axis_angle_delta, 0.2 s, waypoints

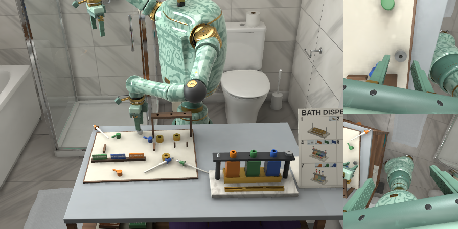R 443 -118 419, -1 0 -100, 0 -100 0, 110. L 408 216 59, -1 -1 -100, -62 -78 1, 43. Base. Camera 945 1614 1032, -38 -76 -53, -88 47 -3

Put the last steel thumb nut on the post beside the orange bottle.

right position: 0.0 0.0 0.0
left position: 0.0 0.1 -0.1; rotation: 0.00 0.00 1.00 1.3
base: 0.0 0.0 0.0
